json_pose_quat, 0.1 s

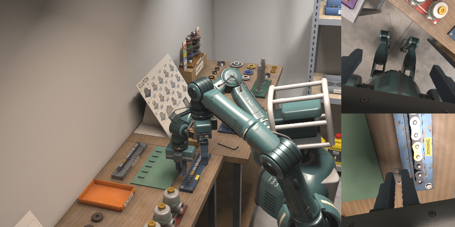R 408 -271 54, 0 0 -100, -94 33 0, 12. L 348 53 371, 0 0 -100, 0 -100 0, 110. Base. Camera 448 1205 1140, -1 -88 -48, -100 4 -6
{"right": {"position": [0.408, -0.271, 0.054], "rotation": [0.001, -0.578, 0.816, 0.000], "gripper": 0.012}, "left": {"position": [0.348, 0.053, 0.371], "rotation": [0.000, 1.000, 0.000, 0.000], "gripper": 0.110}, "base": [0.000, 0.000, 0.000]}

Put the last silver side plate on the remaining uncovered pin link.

{"right": {"position": [0.404, -0.269, 0.053], "rotation": [0.001, -0.557, 0.831, -0.002], "gripper": 0.000}}
